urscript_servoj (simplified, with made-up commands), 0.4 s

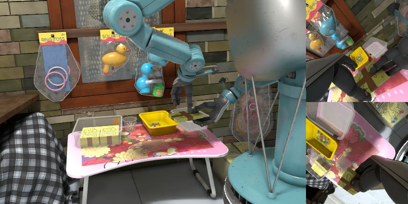R joints 30 0 -72 70 31 -22 147, 331 221 395, 12 99 -1, 0 -1 -100, 7, tips 15 35 124, 21 57 125, 4 57 125. L joints 19 68 -73 133 -31 -67 102, 325 267 439, 0 -1 -100, -100 -9 0, 82, tips 15 4 124, 20 -98 125, 4 -88 124. Torso joints 23. Camera -729 704 807, 91 -28 -29, -30 -95 -4
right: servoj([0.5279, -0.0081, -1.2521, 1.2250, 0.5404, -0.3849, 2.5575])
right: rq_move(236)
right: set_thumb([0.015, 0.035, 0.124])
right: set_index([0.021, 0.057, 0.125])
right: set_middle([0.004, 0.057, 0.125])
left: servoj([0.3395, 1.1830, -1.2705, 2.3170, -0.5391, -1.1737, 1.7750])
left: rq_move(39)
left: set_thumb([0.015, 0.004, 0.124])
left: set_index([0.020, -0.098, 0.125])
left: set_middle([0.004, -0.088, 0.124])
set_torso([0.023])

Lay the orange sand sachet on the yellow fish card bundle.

right: servoj([0.5281, -0.0078, -1.2526, 1.2252, 0.5416, -0.3841, 2.5572])
right: rq_move(255)
right: set_thumb([0.017, 0.053, 0.117])
right: set_index([0.020, 0.044, 0.121])
right: set_middle([0.004, 0.051, 0.122])
left: rq_move(64)
left: set_thumb([0.015, 0.011, 0.123])
left: set_index([0.016, -0.106, 0.124])
left: set_middle([0.006, -0.044, 0.075])
